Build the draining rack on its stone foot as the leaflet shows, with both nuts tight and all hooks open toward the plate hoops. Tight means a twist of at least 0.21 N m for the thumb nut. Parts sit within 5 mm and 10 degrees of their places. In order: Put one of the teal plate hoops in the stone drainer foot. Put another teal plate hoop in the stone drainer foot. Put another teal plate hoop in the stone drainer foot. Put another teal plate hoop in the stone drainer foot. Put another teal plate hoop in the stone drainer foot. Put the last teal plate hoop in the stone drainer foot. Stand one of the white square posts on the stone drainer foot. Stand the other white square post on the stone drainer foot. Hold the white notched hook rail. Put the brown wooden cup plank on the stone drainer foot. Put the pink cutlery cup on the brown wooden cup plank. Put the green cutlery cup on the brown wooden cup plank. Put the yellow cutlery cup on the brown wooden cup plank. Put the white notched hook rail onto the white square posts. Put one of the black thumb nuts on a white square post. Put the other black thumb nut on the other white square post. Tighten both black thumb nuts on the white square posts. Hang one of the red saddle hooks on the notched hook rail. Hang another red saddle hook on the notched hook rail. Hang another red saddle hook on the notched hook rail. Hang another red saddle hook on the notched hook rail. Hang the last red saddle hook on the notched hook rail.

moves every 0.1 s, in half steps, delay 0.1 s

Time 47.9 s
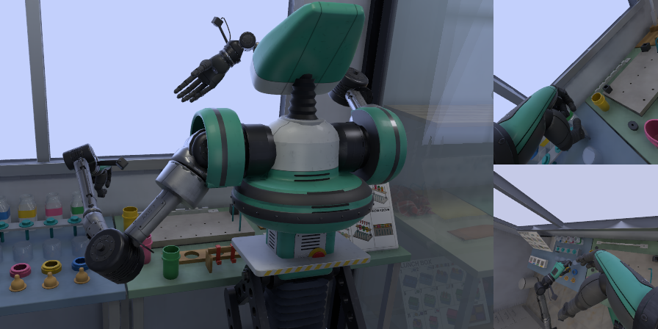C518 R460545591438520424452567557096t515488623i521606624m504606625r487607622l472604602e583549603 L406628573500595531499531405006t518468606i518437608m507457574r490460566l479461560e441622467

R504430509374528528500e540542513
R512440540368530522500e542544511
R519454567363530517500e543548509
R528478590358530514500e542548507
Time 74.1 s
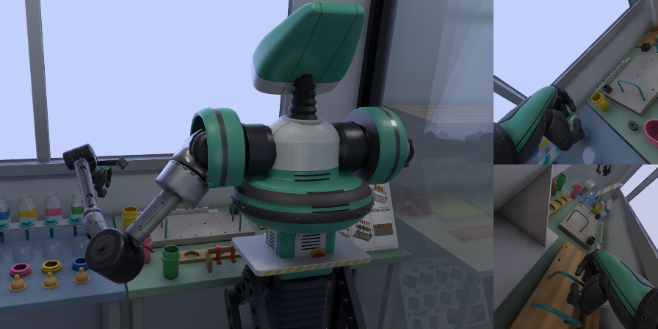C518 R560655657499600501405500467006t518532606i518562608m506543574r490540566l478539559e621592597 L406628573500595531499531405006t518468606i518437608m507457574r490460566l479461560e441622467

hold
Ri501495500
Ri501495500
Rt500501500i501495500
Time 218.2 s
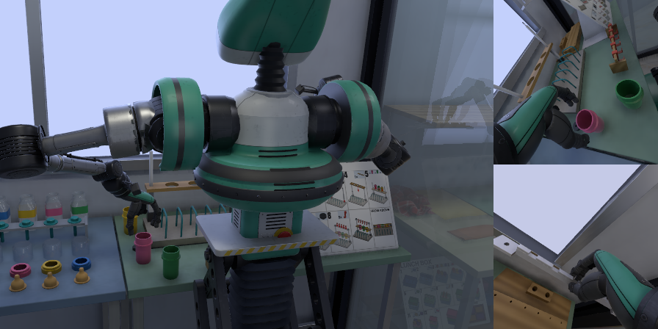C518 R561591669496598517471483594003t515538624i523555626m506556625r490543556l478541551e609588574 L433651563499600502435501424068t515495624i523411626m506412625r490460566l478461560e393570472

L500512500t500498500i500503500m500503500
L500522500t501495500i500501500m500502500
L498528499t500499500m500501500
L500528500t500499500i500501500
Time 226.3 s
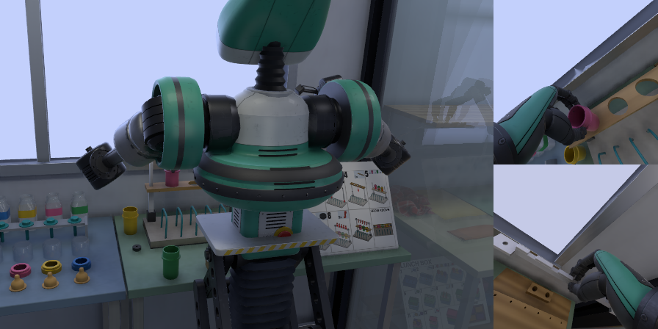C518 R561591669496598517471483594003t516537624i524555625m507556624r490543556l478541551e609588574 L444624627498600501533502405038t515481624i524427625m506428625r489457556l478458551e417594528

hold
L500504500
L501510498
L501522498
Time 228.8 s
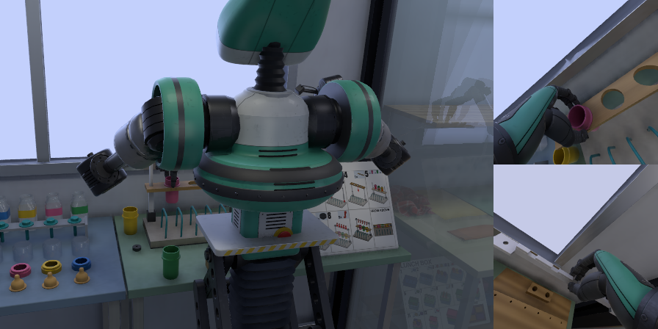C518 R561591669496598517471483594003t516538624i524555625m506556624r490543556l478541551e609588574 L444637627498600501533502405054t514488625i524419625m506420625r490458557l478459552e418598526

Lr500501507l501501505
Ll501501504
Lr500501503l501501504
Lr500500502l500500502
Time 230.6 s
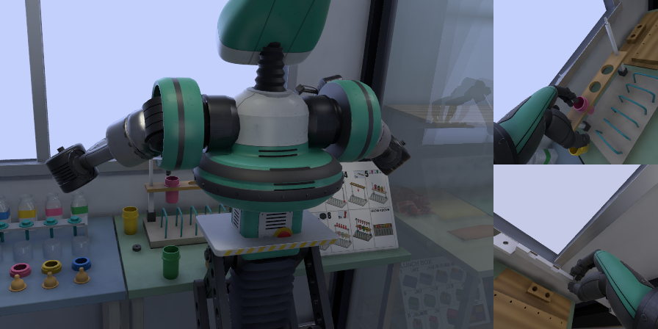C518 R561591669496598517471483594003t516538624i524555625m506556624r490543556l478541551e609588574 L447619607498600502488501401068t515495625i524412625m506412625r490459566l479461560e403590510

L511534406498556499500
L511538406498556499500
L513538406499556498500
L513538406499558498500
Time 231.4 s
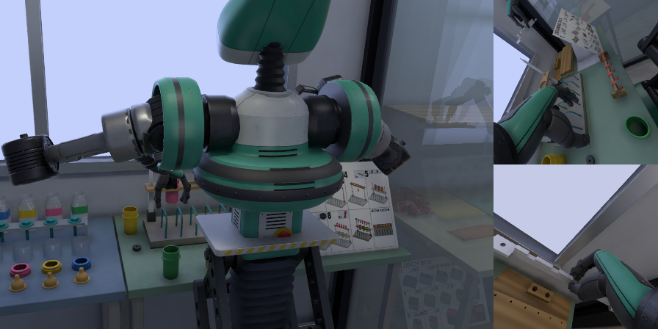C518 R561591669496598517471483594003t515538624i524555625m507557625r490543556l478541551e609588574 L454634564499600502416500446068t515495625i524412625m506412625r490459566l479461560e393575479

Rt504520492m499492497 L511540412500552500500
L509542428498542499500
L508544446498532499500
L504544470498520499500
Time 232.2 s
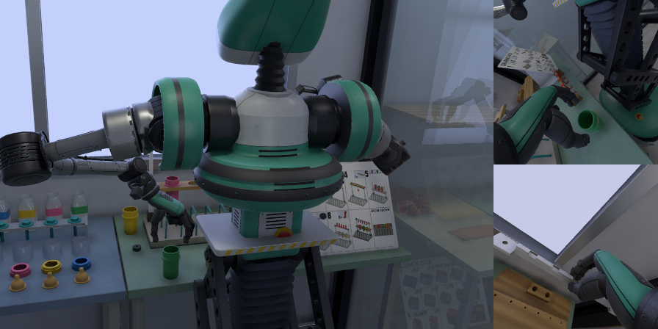C518 R561591669496598517471483594003t516538624i524555625m507556625r490543556l478541551e609588574 L456650545499600501401499484068t515495625i524412625m506412625r490459566l479461560e394575475

L500502500
hold
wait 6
L500504500
L500512500t500498500i500503500m500502500
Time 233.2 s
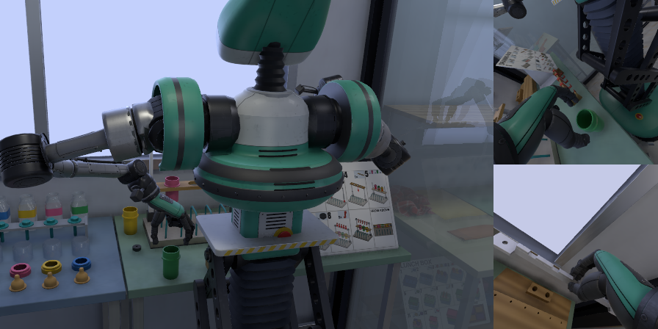C518 R561591669496598517471483594003t516538624i524555625m507556625r490543556l478541551e609588574 L456651545499600501401499484068t515495625i524412625m506412625r490459566l479461560e394576476

L500522500501500498500t500495500
L501526498t500498500i500502500
L501528498t500495500i500503500m500503500r500500499
L500526500t500501500i499500500m501500500r500501500
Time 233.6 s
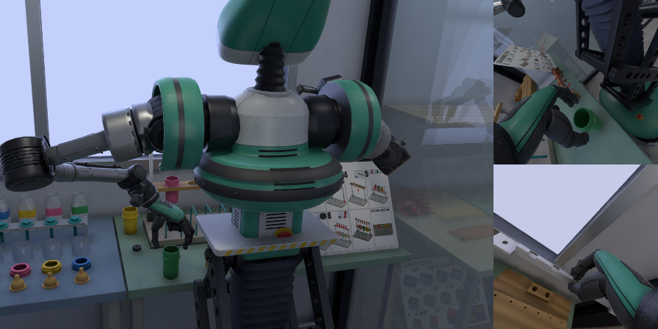C518 R561591669496598517471483594003t516538624i524555625m507556625r490543556l478541551e609588574 L456656545500600501401500484062t515491625i524414625m506414625r490459566l479461560e395578476

L500518500i500499500
L500510500m500499500
hold
hold
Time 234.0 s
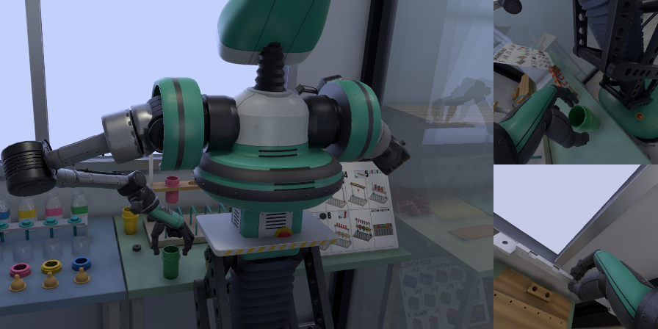C518 R561591669496598517471483594003t516538624i524555625m507556625r490543556l478541551e609588574 L457660545500600501401500484063t515492625i524414625m506414625r490460566l479461560e395581476

Lt500498500i500503500m500503500
Lt500495500i500505500m500505500
Ri498490496m499492496 Li500505500m500505500
Lt500496500i500505500m500505500
Lt500496500i500505500m500505500
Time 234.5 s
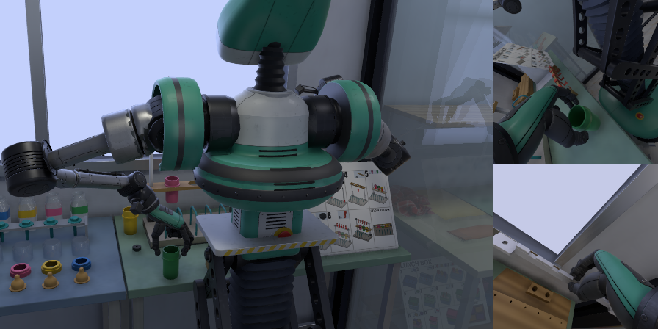C518 R561591669496598517471483594003t516538624i524555625m507556625r490543556l478541551e609588574 L457660545500600501401500484055t515488625i524419625m506419625r490460566l479461560e395581476

Lt500496500i500505500m500505500
Lt500496500i500505500m500505500
Lt500496500i500505500m500505500
Lt500496500i500505500m500505500
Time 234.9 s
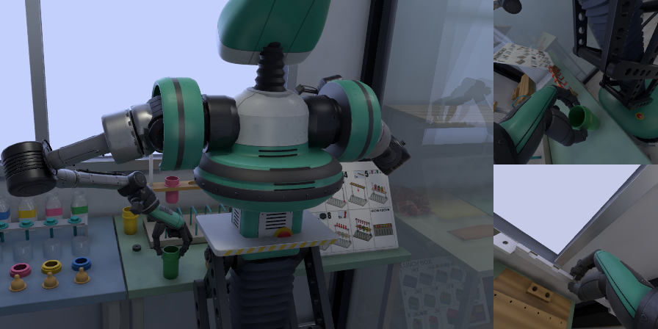C518 R561591669496598517471483594003t516538624i524555625m507556625r490543556l478541551e609588574 L457660545500600501401500484044t515484625i524425625m506425625r490460566l479461560e395581476

Lt500501500i500499500m500505500
Lt500494499i500502499m500501499r500499500
Lt501485497i499506498m500504498r500499498l500499498
Lt501477495i499510498m500508497r500500497l501500497
Li499511498m500510497r500500497l501499497
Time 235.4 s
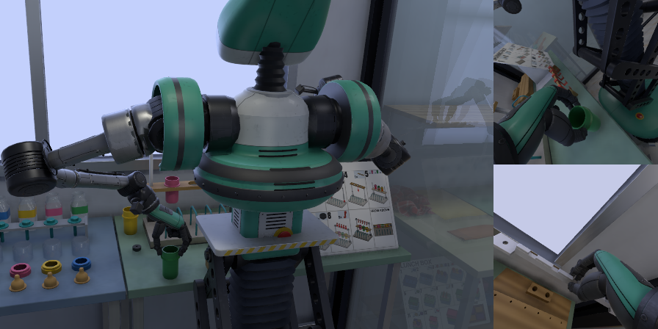C518 R561591669496598517471483594003t516538624i524555625m507556625r490543556l478541551e609588574 L457660545500600501401500484040t515482624i524427625m506428625r490460566l478461559e395581476

Lt502479495i499512498m500511497r500500497l501499497
Lr500500497
Lr500500497l500500498
Lr500500497l500500498
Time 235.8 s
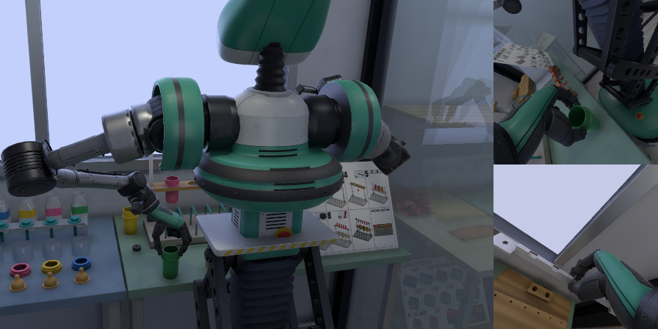C518 R561591669496598517471483594003t516538624i524555625m507556625r490543556l478541551e609588574 L457660545500600501401500484039t515481624i524427625m507428625r490460561l479460555e395581476

hold
Lr500499497l500499498
L500496500
L500490500
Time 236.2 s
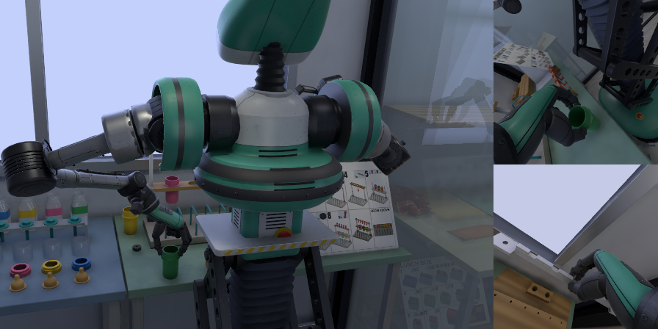C518 R561591669496598517471483594003t516538624i524555625m507556625r490543556l478541551e609588574 L457660545500600501401500484039t515481624i524427625m507428625r490459558l478459552e395581476

L498480499r500499499l500499499
L498470499
L500462500
L501458498r500499499
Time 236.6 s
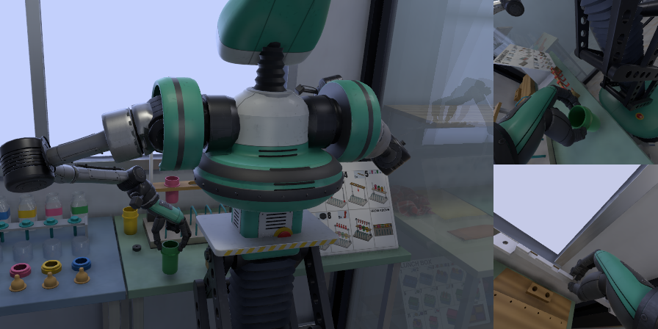C518 R561591669496598517471483594003t516538624i524555625m507556625r490543556l478541551e609588574 L457654545500600502401500484039t515481624i524427625m507428625r490458557l478458551e394577476

L498466499
L500478500
L501490498
hold
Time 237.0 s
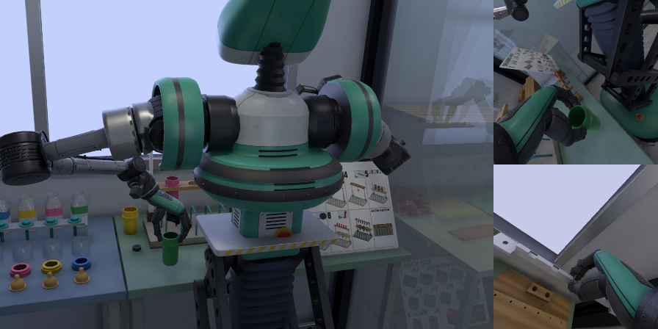C518 R561591669496598517471483594003t516538624i524555625m507556625r490543556l478541551e609588574 L456649545500600501401500484039t515481624i524427625m507428625r490458556l478458551e394575475

L500498500
hold
L499498502
L501492511500494500500
L503484526500484500500
L504470549500470500500t503479496
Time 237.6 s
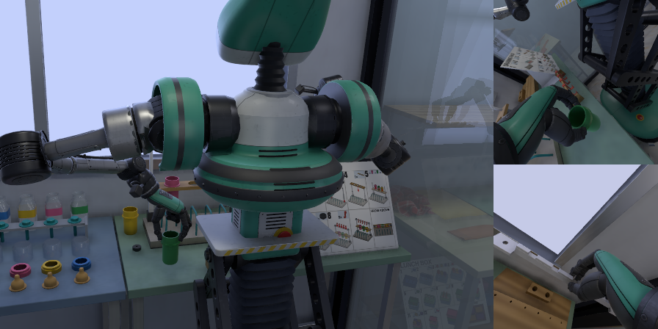C518 R561591669496598517471483594003t516538624i524555625m507556625r490543556l478541551e609588574 L456648546500600501402500482039t515481624i524427625m507428625r490458556l478458551e394574475

L507456568500458500500
L508450585500450500500
L508450595500444500500e505526543
L508454600500440500500
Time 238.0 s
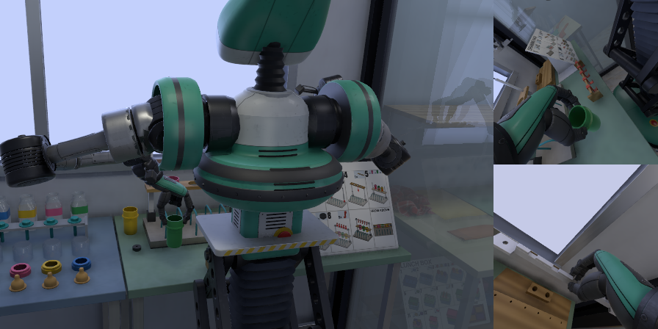C518 R561591669496598517471483594003t516538624i524555625m507556625r490543556l478541551e609588574 L458639562500600501413500451039t516482624i524427625m507429625r490458556l478458551e394580482

L509456604502440499500
L511460605502440499500
L511460606502440501500
L509460606500440500500
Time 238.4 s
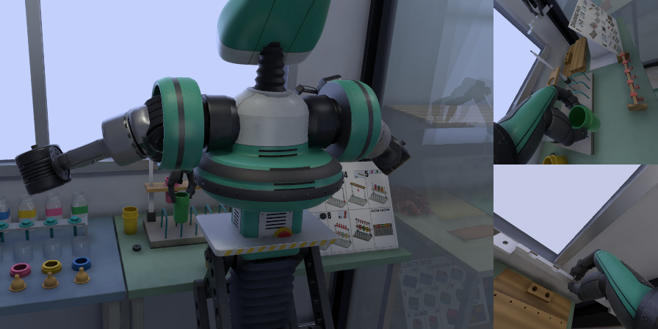C518 R561591669496598517471483594003t516538624i524555625m507556625r490543556l478541551e609588574 L459630584500600501442501419039t516482624i524427625m507429625r490458556l478458551e399589497

L509460606500440500500
L511462606502440501500
L511464605501440502500
L511464605499442502500
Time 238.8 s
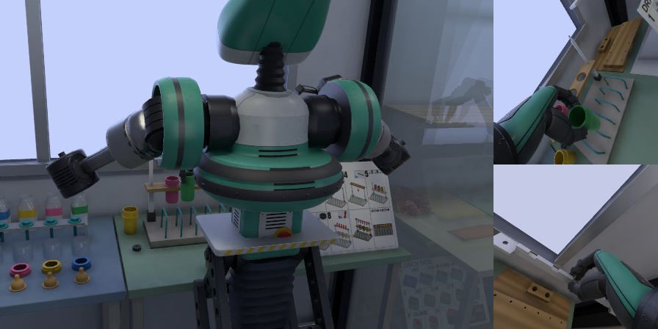C518 R561591669496598517471483594003t516538624i524555625m507556625r490543556l478541551e609588574 L461622604500600501477501403039t516482624i524427625m507429625r490458556l478458551e407594513

L512464603499442502500
L511472592501448502500
L510484577501456502500
L506502553501470502500
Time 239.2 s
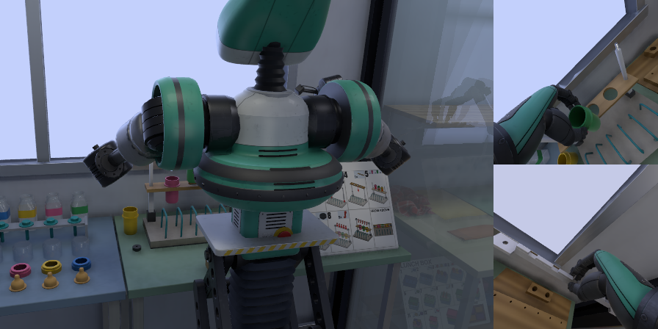C518 R561591669496598517471483594003t516538624i524555625m507556625r490543556l478541551e609588574 L463614628499600501522501402039t516482624i524427625m507429625r490458556l478458551e425592537

L502516530501482502500
L499520510
L499514502
L498508499
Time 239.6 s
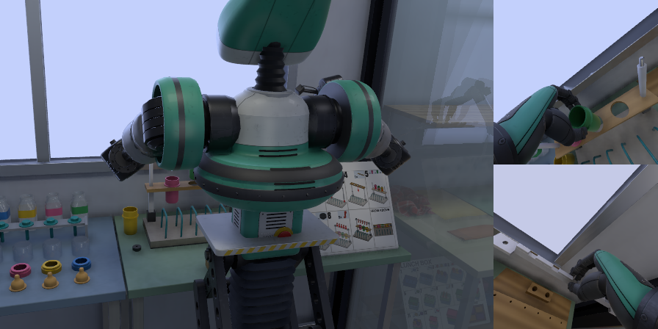C518 R561591669496598517471483594003t516538624i524555625m507556625r490543556l478541551e609588574 L463617634498600501533502406039t516482624i524427625m507429625r490458556l478458551e428592540

hold
Lt501478495
L501500498
hold
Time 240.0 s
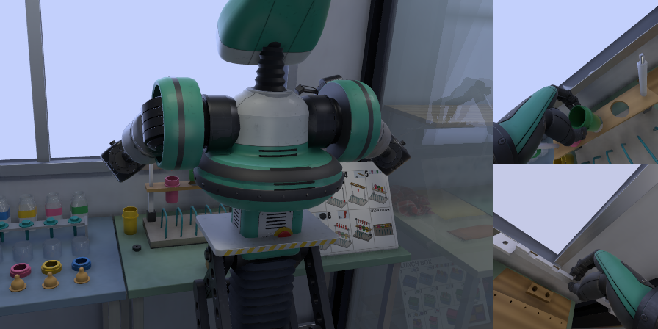C518 R561591669496598517471483594003t516538624i524555625m507556625r490543556l478541551e609588574 L463618634498600502533502406039t516482624i524427625m507429625r490458556l478458551e428593539

hold
hold
L501500498
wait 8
L500504500501500498500
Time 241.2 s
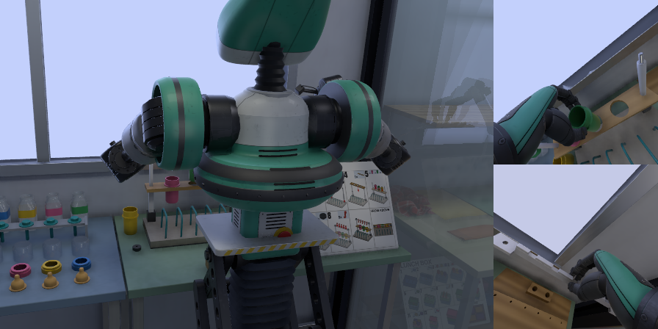C518 R561591669496598517471483594003t516538624i524555625m507556625r490543556l478541551e609588574 L463618634498600502533502406039t516482624i524427625m507429625r490458556l478458551e428593539

L500508500
L499510502
L498510501
L498510501
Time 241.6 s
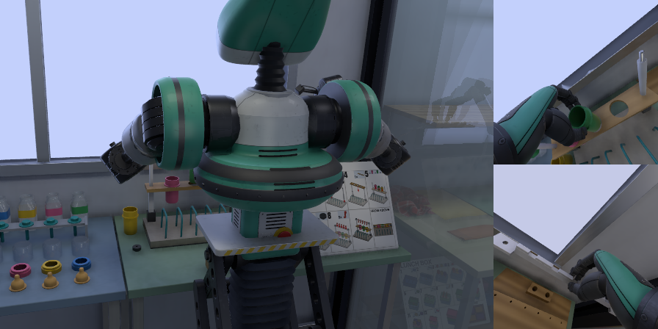C518 R561591669496598517471483594003t516538624i524555625m507556625r490543556l478541551e609588574 L463620634498600502533502406039t516482624i524427625m507429625r490458556l478458551e428593539

L496510501
L498510499
L501510498
L502510499
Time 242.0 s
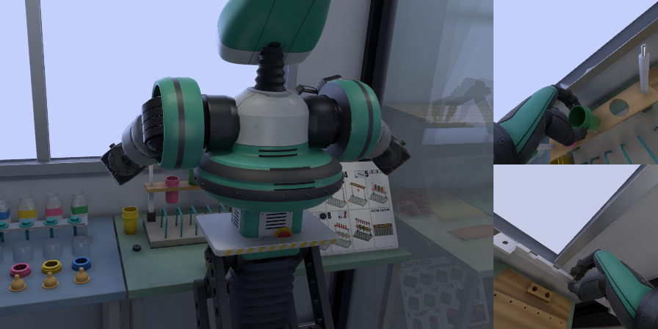C518 R561591669496598517471483594003t516538624i524555625m507556625r490543556l478541551e609588574 L463622634498600502533502406039t516482624i524427625m507429625r490458556l478458551e428594538

L502508501
L500504500
hold
hold
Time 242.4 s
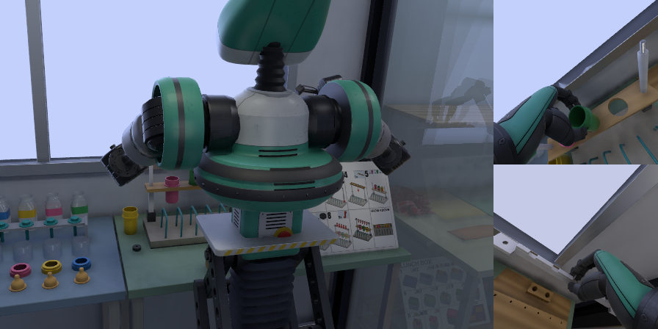C518 R561591669496598517471483594003t516538624i524555625m507556625r490543556l478541551e609588574 L463624634498600502533502406039t516482624i524427625m507429625r490458556l478458551e429595538

hold
L501506498
L501512498
L500522500
L500530500
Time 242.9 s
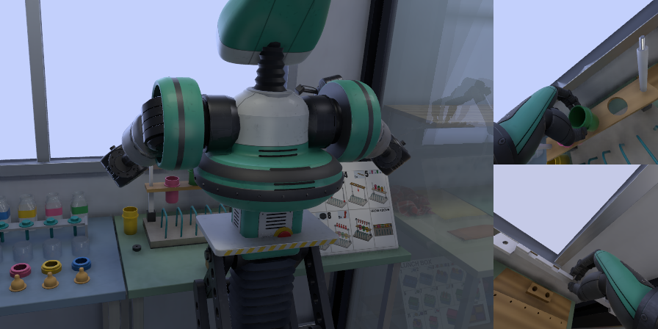C518 R561591669496598517471483594003t516538624i524555625m507556625r490543556l478541551e609588574 L463626634498600502533502406039t516482624i524427625m507429625r490458556l478458551e429596537

L501536498
Rt502520492m499492495 L501536498
L500532500500498500500e499504496
L500524500
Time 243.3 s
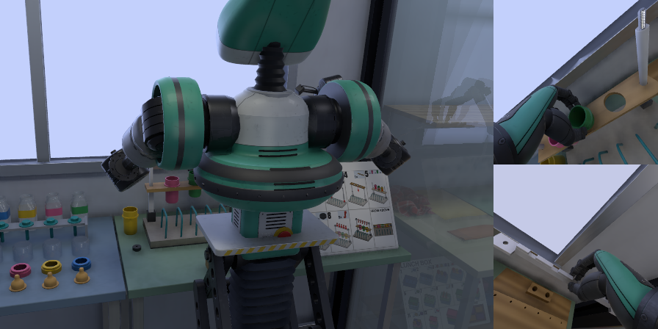C518 R561591669496598517471483594003t516538624i524555625m506556624r490543556l478541551e609588574 L463633634498600502533502406039t516482624i524427625m507429625r490458556l478458551e429598536

L498514499
L501510498
hold
hold
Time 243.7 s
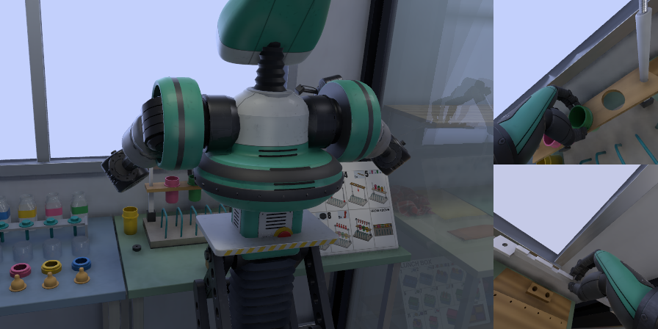C518 R561591669496598517471483594003t515538624i524555625m506556624r490543556l478541551e609588574 L463637634498600502533502406039t516482624i524427625m507429625r490458556l478458551e429598536

hold
hold
Lt501483497i499509499m499507498
Lt500494499i500503499m500502499
Lt500501500i500499500m500499500
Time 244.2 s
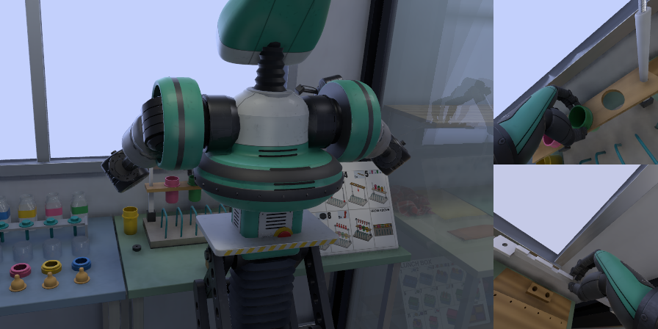C518 R561591669496598517471483594003t515538624i524555625m506556624r490543556l478541551e609588574 L463636634498600502533502406039t516482624i524427625m506429625r490458556l478458551e429598536

Lt500501500i500499500
Lt500502500i500498500m500498500
Lt500502500i500498500m500498500
Lt500505500i500495500m500493500r500501501l500501501
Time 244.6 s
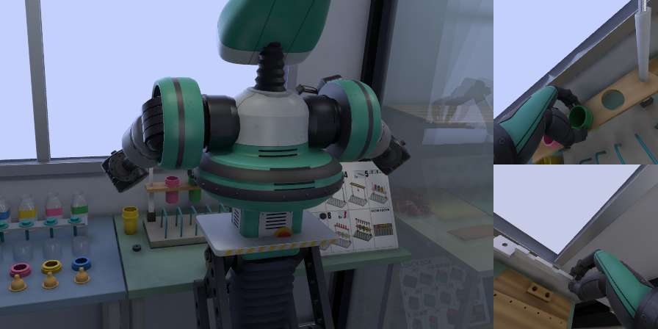C518 R561591669496598517471483594003t515538624i524555625m506556624r490543556l478541551e609588574 L463636634498600502533502406044t515485624i524424625m506426625r490458556l478458551e429598536

Lt500509500i500489500m500488500r500503503l500500503
Lt500507500i499491500r500502506l500501504
Rt503520492i497489496 Ll501502506
Lr500500503
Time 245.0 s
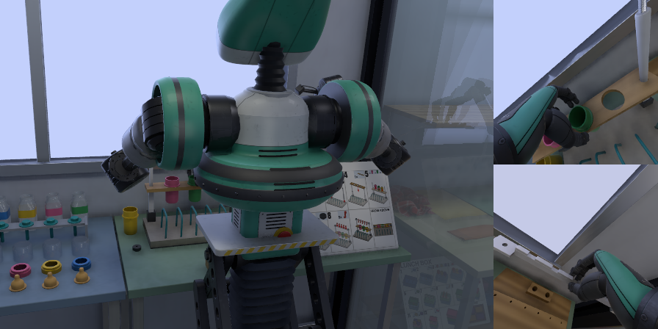C518 R561591669496598517471483594003t515538624i524555625m506556624r490543556l478541551e609588574 L463636634498600502533502406063t515493624i524415625m506414625r490460561l478460556e429598536

Li500499500r500500502l500500502
Lr500500502l500500502
Lr500500502
Lr500500502
Lr500500502
Ll501501500
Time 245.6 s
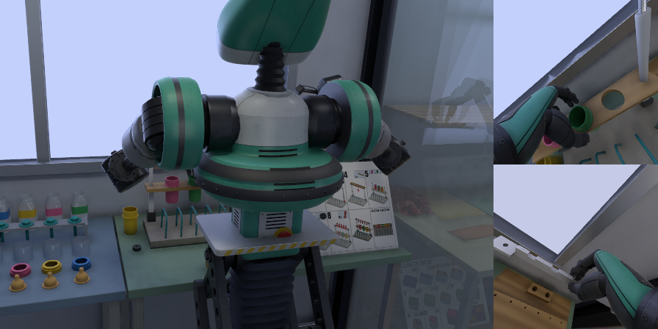C518 R561591669496598517471483594003t515538624i524555626m506556624r490543556l478541551e609588574 L463636634498600502533502406064t515493624i524414625m506414625r490460566l479461560e429598536

L500498500
L500490500
L500478500
L500458500
L497442495t500502500i500498500m500497500
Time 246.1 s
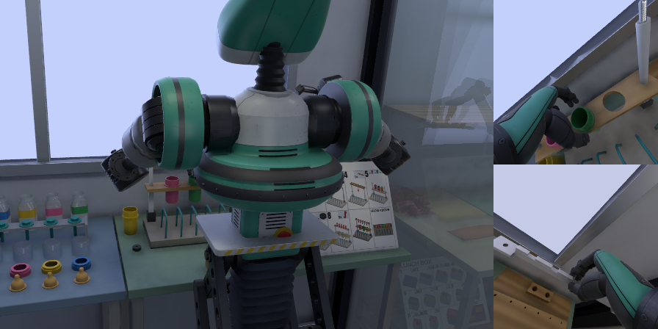C518 R561591669496598517471483594003t515538624i524555626m506556624r490543556l478541551e609588574 L463633634498600502533502406064t515493624i524414625m506414625r490460566l479461559e429598536

L492436483
Ri497489495m499493497 L485442469m500498500
L476466444
L463492422498500499500
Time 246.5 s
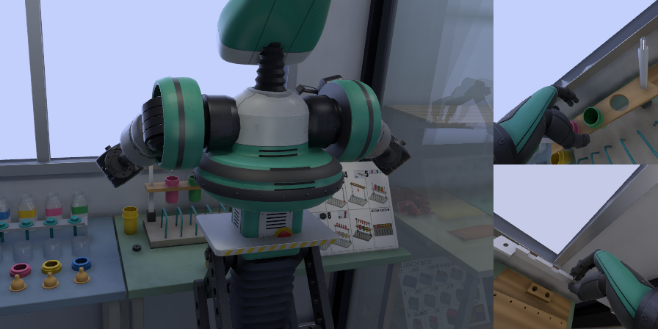C518 R561591669496598517471483594003t515538624i523555625m506556624r490543556l478541551e609588574 L460621627498600502533503406068t515495624i524412625m506411625r490460566l479461559e424596534

L458514404e437512425
L455524397
L451530398
L447530403
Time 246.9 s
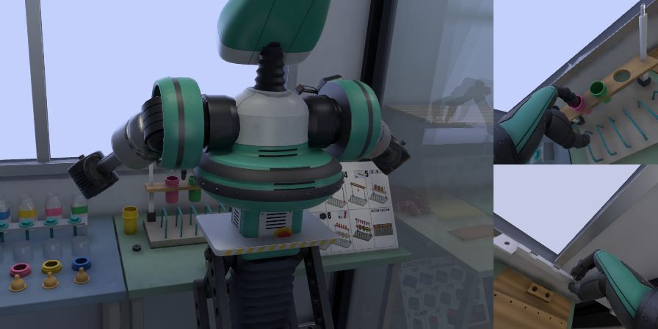C518 R561591669496598517471483594003t515538624i523555625m506556624r490543556l478541551e609588574 L453624609499600502533502406068t515495624i524412625m506411625r490460566l479461559e414598520

L437534419
L424538436496502501500
L409540455e454456417
L401540474e460452431
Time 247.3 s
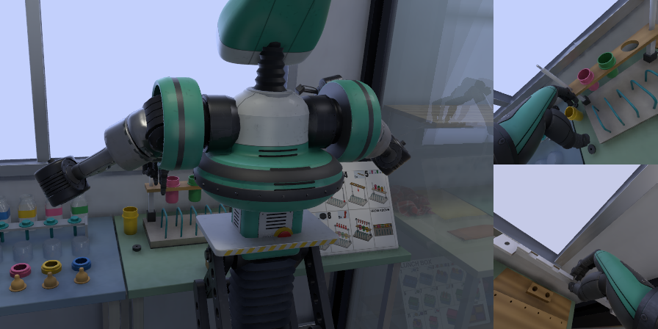C518 R561591669496598517471483594003t515538624i523555625m506556624r490543556l478541551e609588574 L439631593499600500533501405068t515495624i524412625m506411625r490460566l479461559e403595499

L405540497
L418536521
L437530551
L453526574
